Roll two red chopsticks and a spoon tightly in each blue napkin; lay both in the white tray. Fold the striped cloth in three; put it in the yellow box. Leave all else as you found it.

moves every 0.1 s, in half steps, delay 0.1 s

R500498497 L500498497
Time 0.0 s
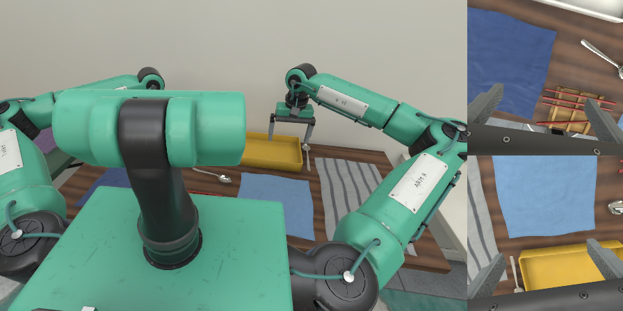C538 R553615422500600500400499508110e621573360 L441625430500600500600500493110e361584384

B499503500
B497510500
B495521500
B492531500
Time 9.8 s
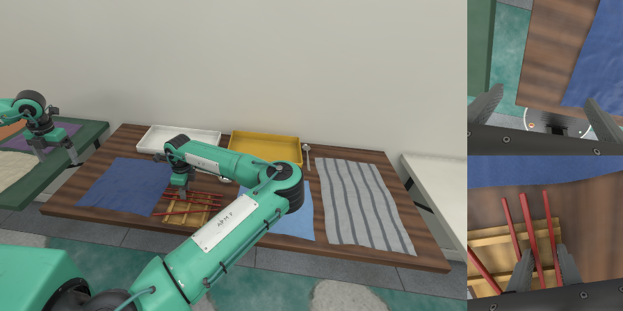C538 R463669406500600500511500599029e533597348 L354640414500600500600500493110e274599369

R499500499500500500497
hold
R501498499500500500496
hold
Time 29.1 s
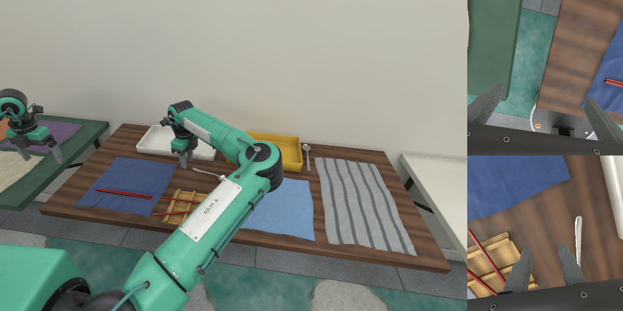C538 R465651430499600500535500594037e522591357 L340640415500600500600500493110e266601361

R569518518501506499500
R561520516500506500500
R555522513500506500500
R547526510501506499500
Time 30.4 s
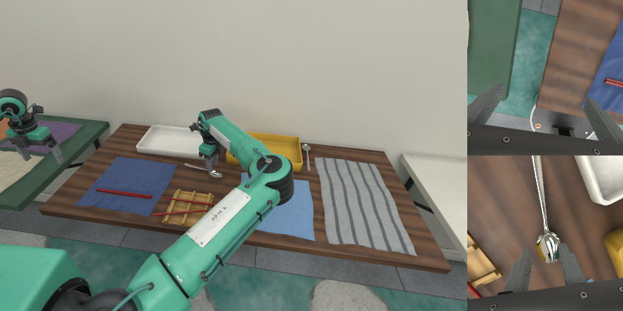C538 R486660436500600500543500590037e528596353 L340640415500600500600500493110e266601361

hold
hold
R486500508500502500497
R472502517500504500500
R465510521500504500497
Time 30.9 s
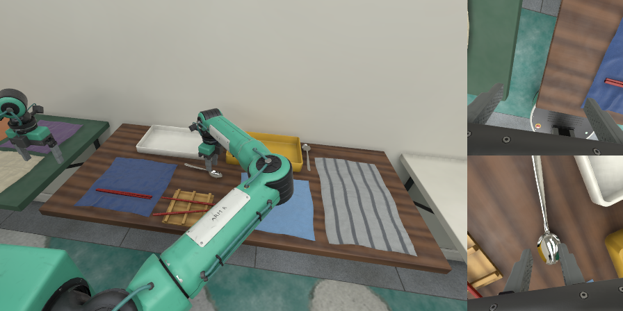C538 R485660437500600500544500590034e527597354 L340640414500600500600500493110e266601361

R466518523
R475526517501504499500
R486530508
R493518501
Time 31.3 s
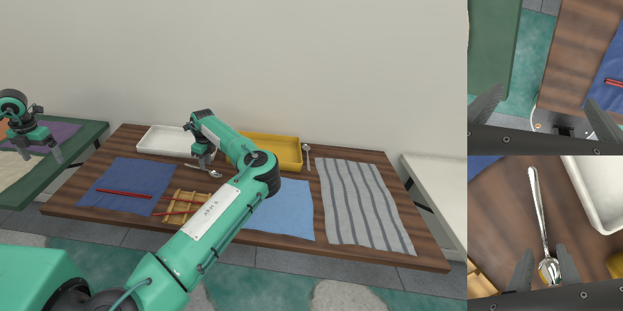C538 R478665442500600500546500589031e521599360 L340640415500600500600500493110e266601361

hold
hold
hold
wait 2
R503498497
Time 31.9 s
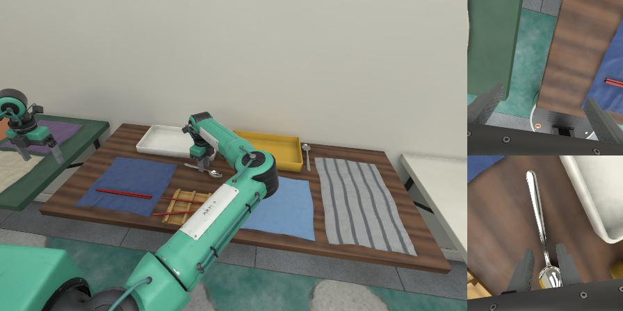C538 R477667442501600500547500588031e521600360 L340640415500600500600500493110e266601361

hold
hold
hold
R501506499
R501516499
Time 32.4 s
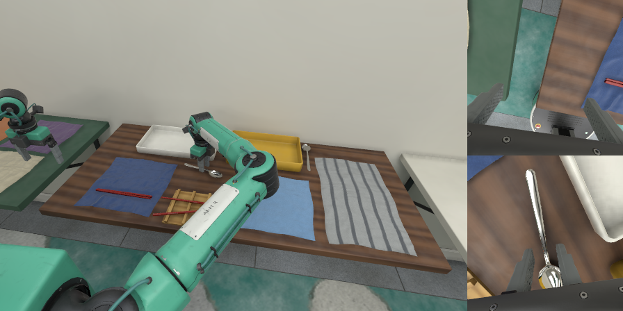C538 R477667442501600500547500588031e521600360 L340640415500600500600500493110e266601361

R500520497
R499516499
R499508499
hold
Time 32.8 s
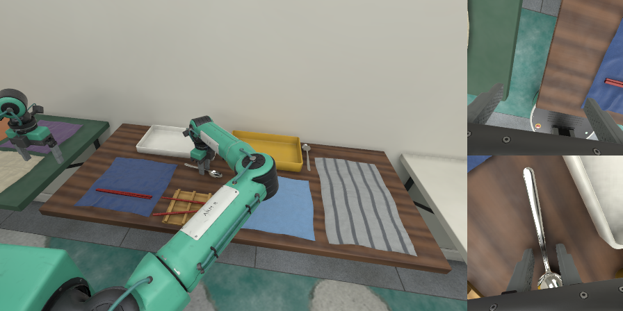C538 R477671442501600500547500588031e521602361 L340640415500600500600500493110e266601361

hold
R500498497500500500494
hold
R501498499500500500494
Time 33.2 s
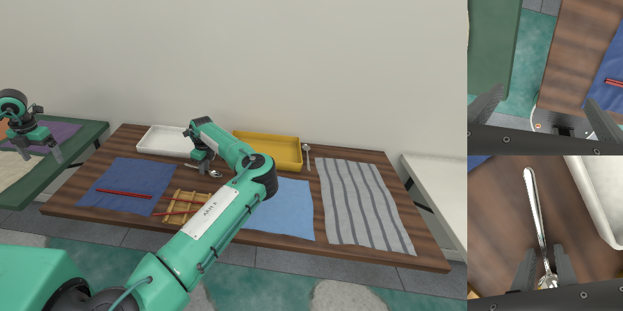C538 R477671442501600500547500588025e521602361 L340640415500600500600500493110e266601361

hold
hold
R500498497
R500498497501500501494
hold
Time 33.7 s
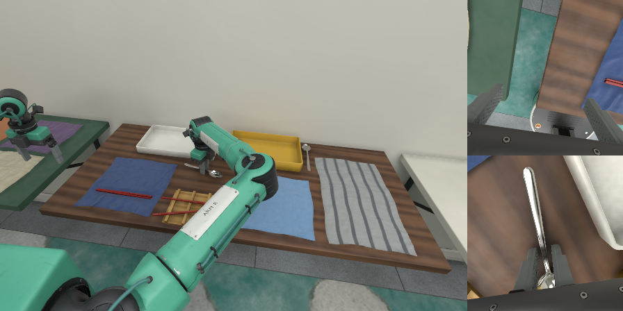C538 R477671442500600500547500589012e521602361 L340640415500600500600500493110e266601361

R500498497500500500496
hold
R499498499500500500497
hold
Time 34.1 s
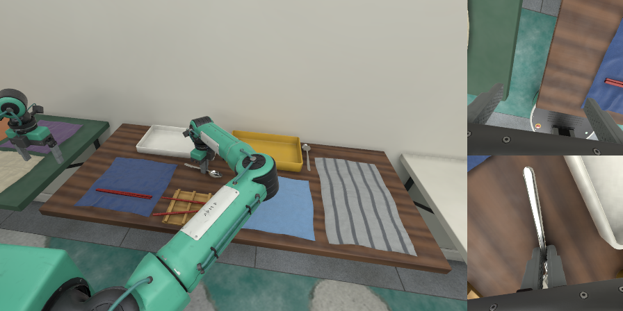C538 R477671442500600500547500588006e521602361 L340640415500600500600500493110e266601361

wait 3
R501498499500500500504
hold
hold
R500498497
hold
hold
R496482496500498500500
R489464491500494500500e493478501
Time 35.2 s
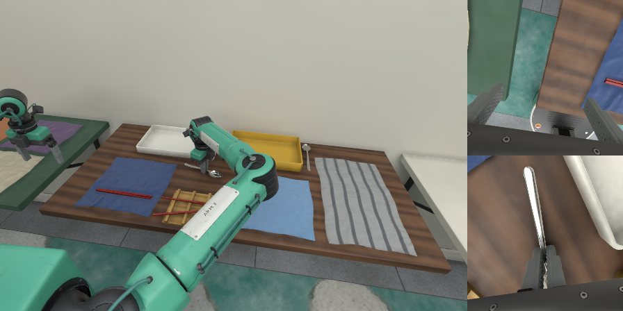C538 R477671442500600500547500588006e521602361 L340640415500600500600500493110e266601361

R476458484500492500500e493478501
R465460479500492500500e493482501
R456466473500492500500
R448470467500492500500
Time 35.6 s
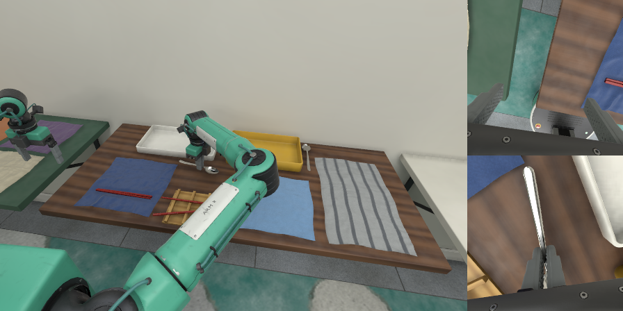C538 R472664440500600500542500591006e520597360 L340640414500600500600500493110e266601361

R439474465500492500500
R435478463500492500500
R432482460499492501500
R431484459499492501500
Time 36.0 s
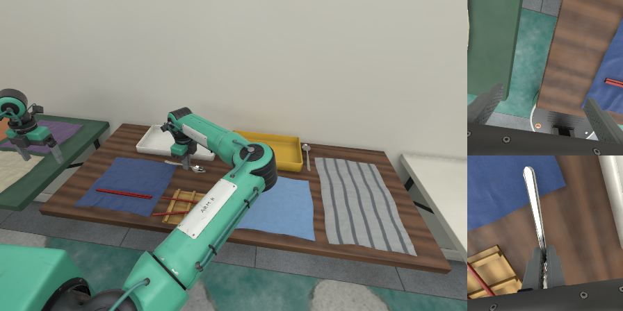C538 R459658432500600501536499593006e519593361 L340640415500600500600500493110e266601361

R429488460500492500500
R428492459500492500500e470486516
R428494459500492500500
R428496459500492500500
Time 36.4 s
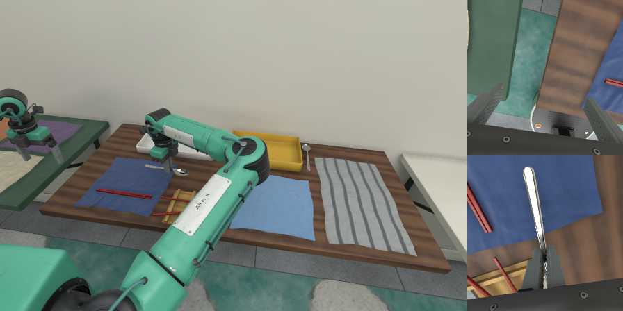C538 R443656423500600500530500595006e514590363 L340640415500600500600500493110e266601361

R429500460500492500500
R434504462500492500500
R436506465499492501500
R439508467499492501500
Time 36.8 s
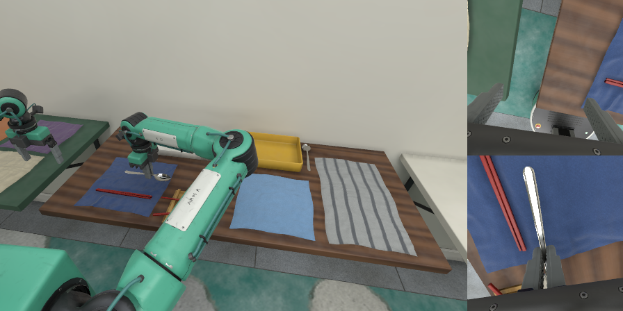C538 R427656415501600500524499597006e506589367 L340640415500600500600500493110e266601361

R445512470500492500500
R452516474501492501500e467502516
R460518480501492501500
R469518483500492500500
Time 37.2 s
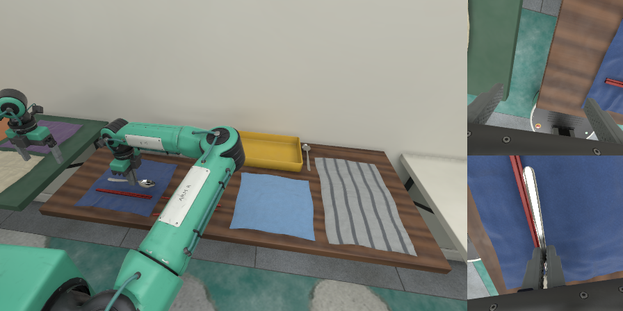C538 R415659409500600500518500598006e498589371 L340640415500600500600500493110e266601361

R483512491
hold
hold
R503498497
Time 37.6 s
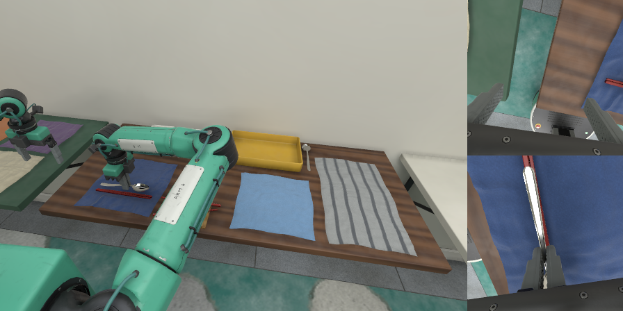C538 R410662407500600500515500599006e495590373 L340640415500600500600500493110e266601361

hold
hold
R506500497
R511504497
R511510497
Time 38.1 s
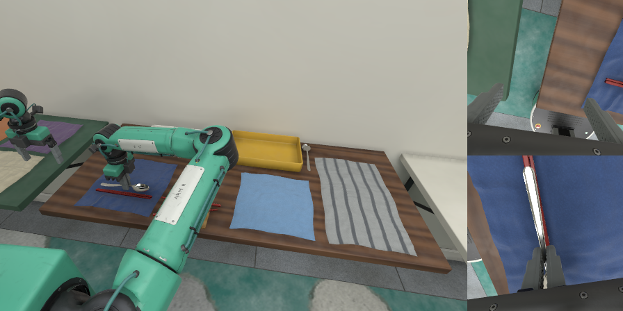C538 R410662407500600500515500599006e495590372 L340640415500600500600500493110e266601361

R510514496
R507516496
R506516497
R503514497
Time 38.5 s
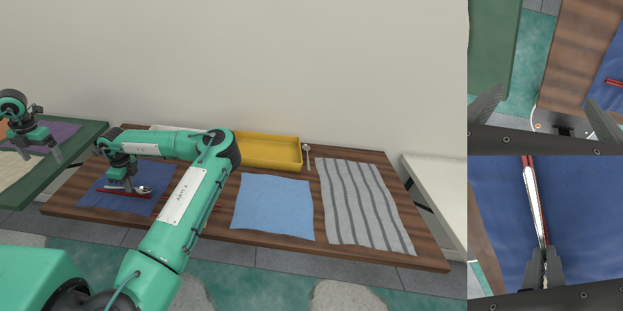C538 R412666407500600500515500599006e497592372 L340640415500600500600500493110e266601361

R501510499
R501506499
hold
hold
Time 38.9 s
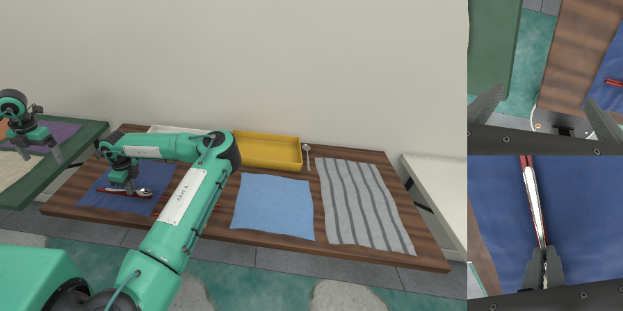C538 R413669407500600500515500599006e497594373 L340640415500600500600500493110e266601361

hold
R501498499500500500510
R501498499500500500508
hold
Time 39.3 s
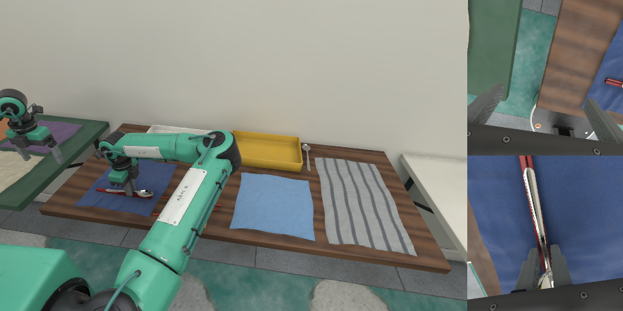C538 R413669407500600500515500599016e497594373 L340640415500600500600500493110e266601361

hold
R500498497500500500510
hold
hold
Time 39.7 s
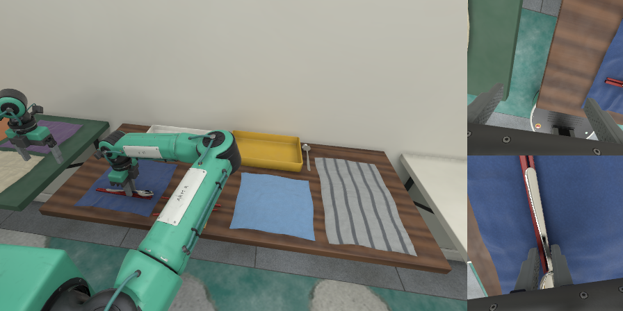C538 R413669407501600500515500599024e497594373 L340640415500600500600500493110e266601361

hold
hold
hold
R503484497 L507498493500490500460
R503472497501500501521 L511500489500480500460
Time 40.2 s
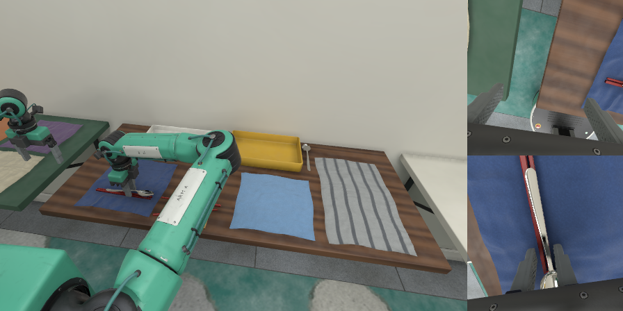C538 R413668407501600500515500599024e497594373 L340640414500600500600500494110e266601361

R501472496 L514500486500476500460
R503480494 L516502484500474500462
R506482494 L517502483500476500500
R508480492 L518502482500476500500
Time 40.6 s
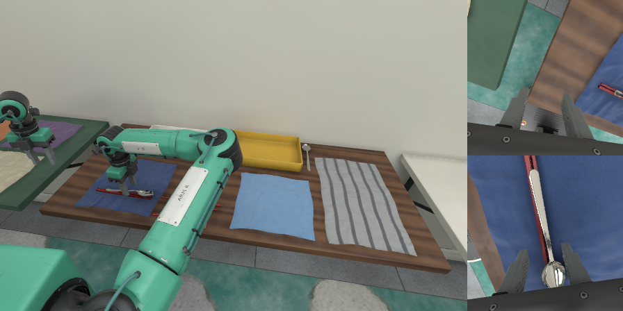C538 R413663406500600500515500599045e498591372 L343641412500600500599500513045e266601362

R511480489 L520502480500476500500
R513480484 L521504479500476500500e510492507
R514482480 L523506480500476500500
R516486479 L524504482500476500500
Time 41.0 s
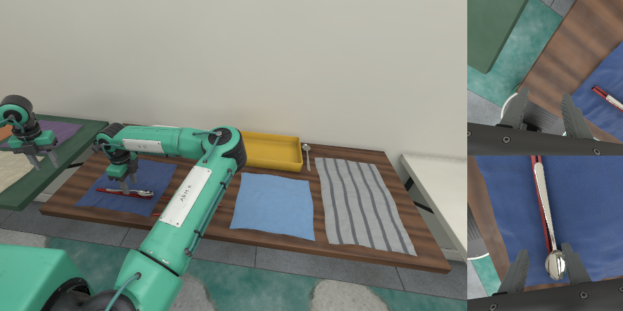C538 R415659403500600500515500599045e500589370 L347642408500600500595500531045e267600363

R520488477 L525506480500476500500
R521490476 L525508480500476500500
R521492473 L524508482500476500500
R521494473e518492487 L525508480500476500500
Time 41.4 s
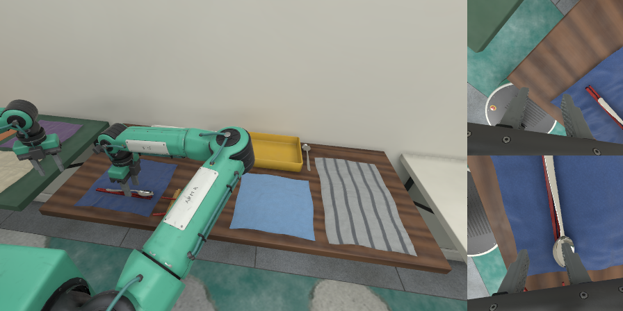C538 R419657399500600501515500599045e505588367 L352644404500600500588500548045e269599364

R521496473 L527510482500476500500
R520498472 L527512482500476500500
R520502475 L527512482500476500500
R520504475 L525512483500476500500
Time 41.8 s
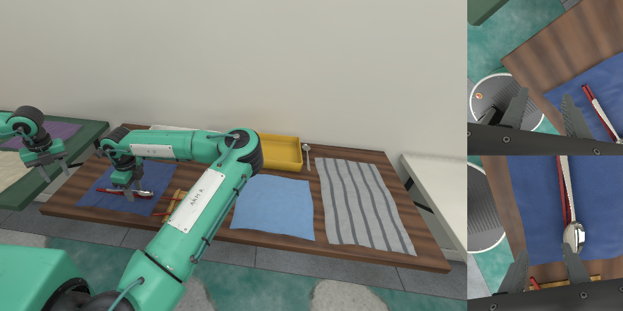C538 R424656393500600501515500599045e510586364 L358647400500600500577500564045e272599367

R520506475 L525514483500478500500
R518506476 L525514483500478500500
R516510479 L524516484500476500500
R514512480 L521516487500476500500
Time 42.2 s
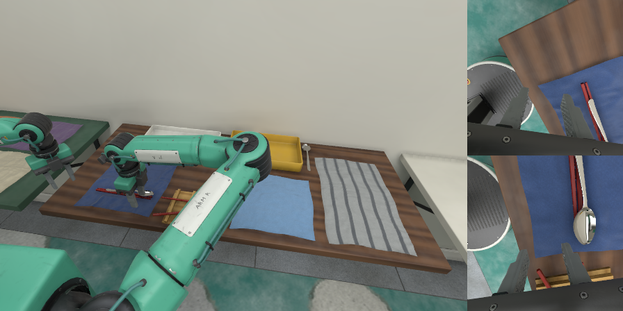C538 R428658388500600501515499599045e515587361 L364650397500600500564500577045e275600370

R511514483 L518518487500476500500e513500510
R510514487 L518518487500476500500e513502510
R507514493 L517518489500476500500e513504510
R503514494 L516520490500476500500
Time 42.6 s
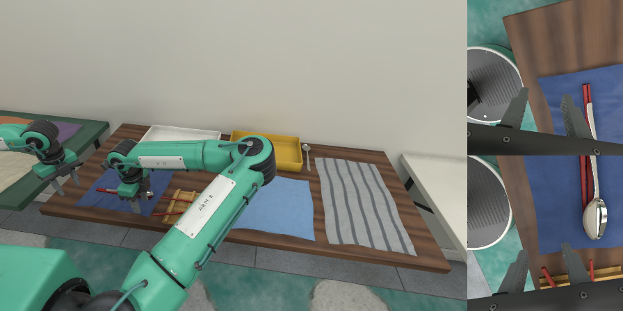C538 R430662385500600501515500599045e518588360 L368655395500600500549500587045e278600372

L513520493501476499500
L510520493501476499500
L508518494500476500500
L504516496500476500500
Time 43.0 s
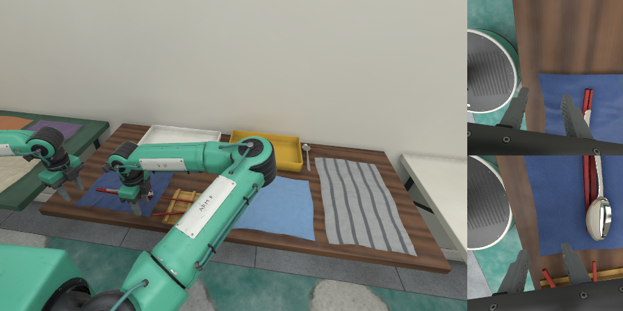C538 R430663385500600500515500599045e518589360 L371659394500600500531500595045e280602374

L503516497500476500500
L501514499500478500500
L501506499500488500500
L500500497
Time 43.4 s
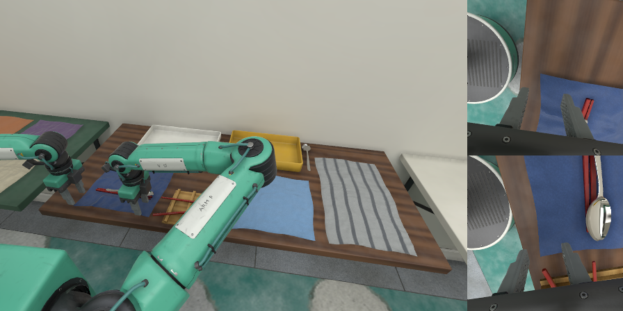C538 R430663385500600500515500599045e518589360 L371663393500600500515500599045e281603374

hold
hold
R499512501500500500495 L503510503500500500495
R499524504 L504522507
R499528507 L504528510
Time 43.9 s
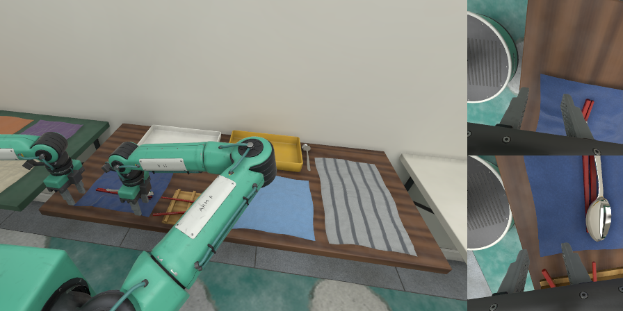C538 R430664385500600500515500599040e518590360 L372664394500600500515500599043e281604375

R500526506 L504526507
R500520503 L503518503
R500512500 L501512499
R500508497e494500503 L500510497
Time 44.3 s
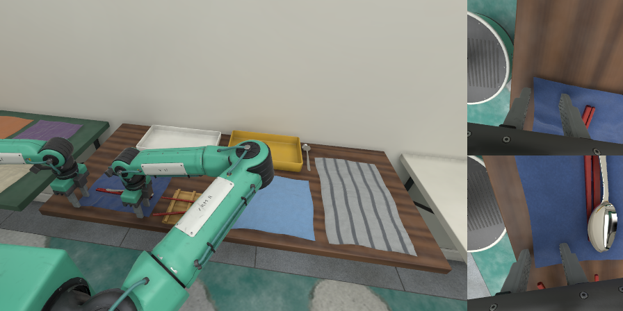C538 R430670387500600500515500599040e517593362 L372670396500600500515500599040e282607376

R500508497 L500508497
L500504500
hold
L500498497
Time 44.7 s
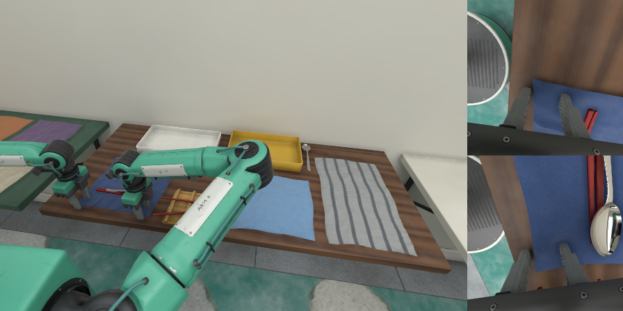C538 R430672386500600500515500599040e516593362 L372672396500600500515500599040e282608376

hold
hold
hold
R499502499 L501502499
R499504499 L501504499e501496501
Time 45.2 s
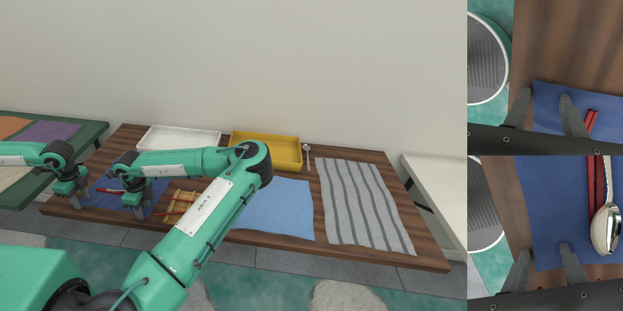C538 R430672387500600500515500599040e516593362 L372672395500600500515500599040e282608376

R501504499
hold
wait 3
L499500499
hold
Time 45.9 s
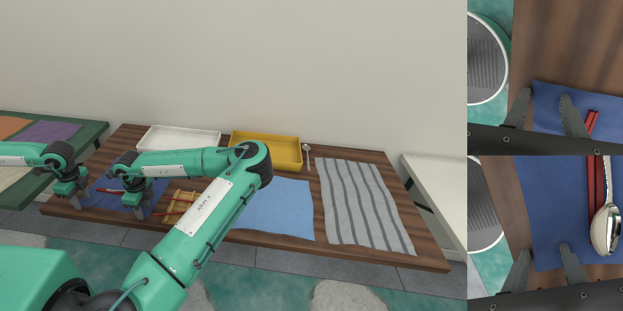C538 R430672387500600501515499599040e516593362 L372673395500600500515500599040e283607376

L500500500
L500500500
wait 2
R500502500499500499495 L500500500500500500495
R501502501 L500502503
R501502504500500500495 L501502504500500500495
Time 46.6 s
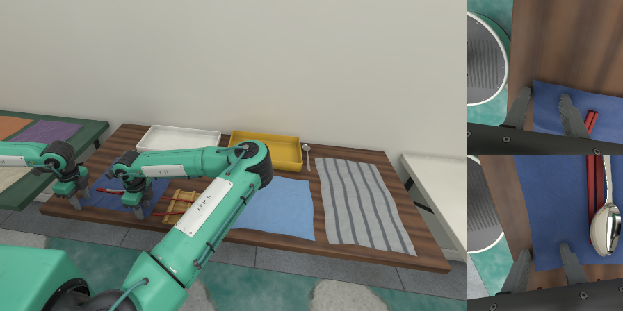C538 R430672387500600501515499599035e516593362 L372673396500600500515500599036e282608376

R501502504 L501502504
R501502504499500501496 L501502504500500500495
R501502504 L500502506
R501502504499500499495 L500502506500500500495
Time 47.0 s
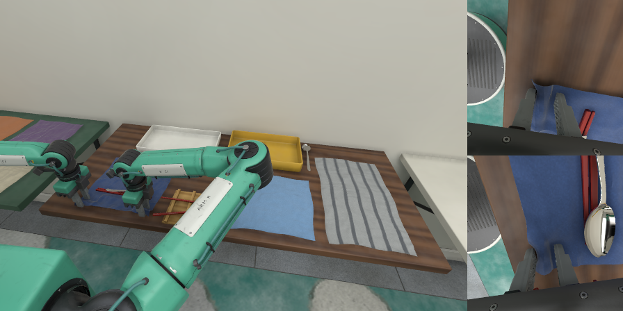C538 R430672388500600500515500599026e516594362 L373673397500600500515500599026e283608376

L501502504
R501502501500500500500 L501502501500500500497
hold
hold
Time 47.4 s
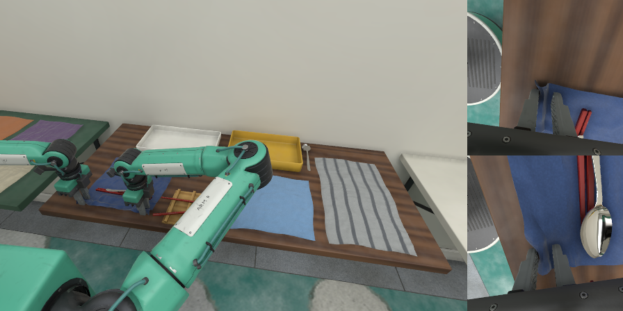C538 R430672389500600500514500599021e516594362 L373673398500600500515500599018e283608376

hold
hold
R500502500500500500495 L500502500500500500497
R501502501 L500502503
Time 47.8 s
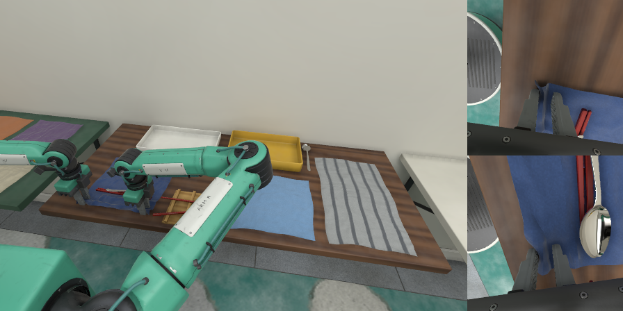C538 R430672389500600500514500599020e516594362 L373673398500600501515499599015e283608376

R501502504500500500495 L501502504500500500496
R501502504 L501502504
R501502504499500499497 L500502506500500500497
R501502504 L500502506
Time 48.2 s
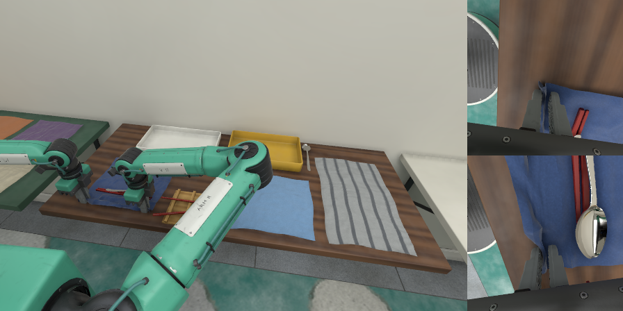C538 R430672390500600500514500599005e516594362 L373673399500600501515499599005e284608376

R501502501500500500500
hold
hold
R500502497500500500497 L500502500500500500497
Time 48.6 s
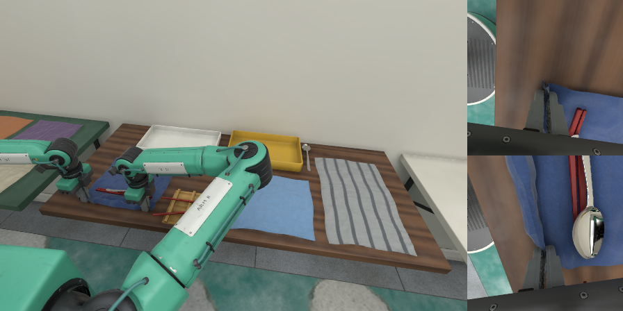C538 R430672391500600500514500599005e516594363 L373673400500600501515499599005e284608377

hold
hold
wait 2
R500502497500500500505 L500502497500500500505
hold
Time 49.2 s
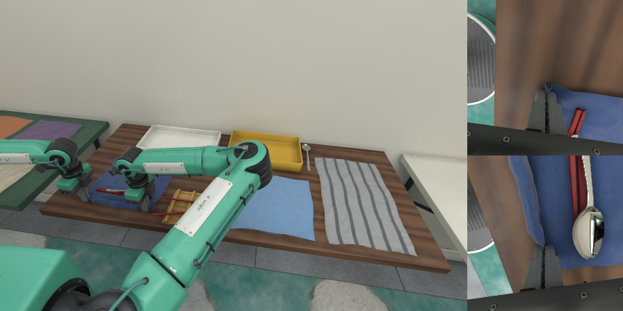C538 R430672391500600501514499599002e516594363 L373673400500600500515500599002e284608377

hold
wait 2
R501492499 L500492500
R501482501497500500500 L500484503497500500500
R501474507490500501500 L501474507490500501500
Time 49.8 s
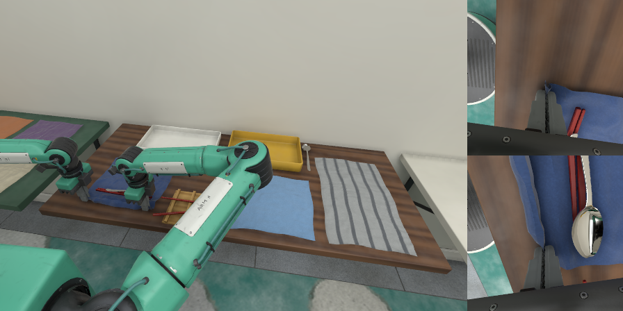C538 R431671391500600500514500599002e516594362 L373672400500600500515500599002e284608377

R501470510482500501500 L503470511483500503500
R501470516476500504500 L503470517476500504500
R503472520473500504500 L504472521473500504500
R504476524473500504500 L506474525473500504500
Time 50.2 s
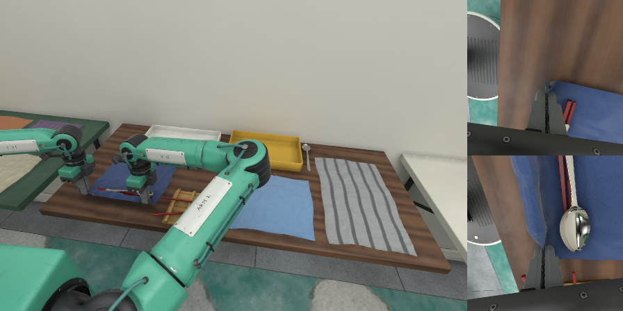C538 R431665394498599485514515598002e515594363 L373666404498599485514515598002e287606378

R504478527473500504500 L506478528473500504500
R506484531475500503500 L506482531475500503500
R504490533475500503500 L504488533476500504500
R504496533473500504500 L504496533475500506500e552508521
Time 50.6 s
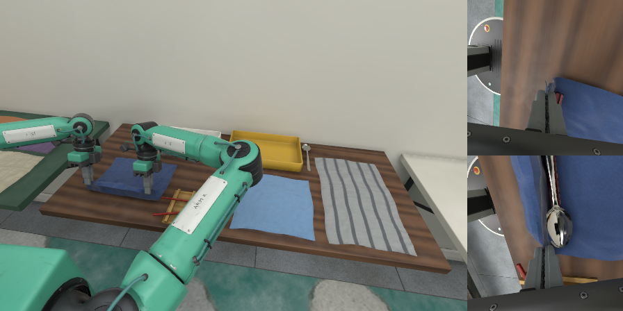C538 R432661401495594465513535593002e511596366 L374661410496594465514535593002e295606383

R506500531473500504500 L506502531475500506500e557498520
R506508528475500503500 L506506531473500504500e562496520
R504510524477500503500 L504508527476500504500e561506518
R503506514486500503500 L503506514487500501500
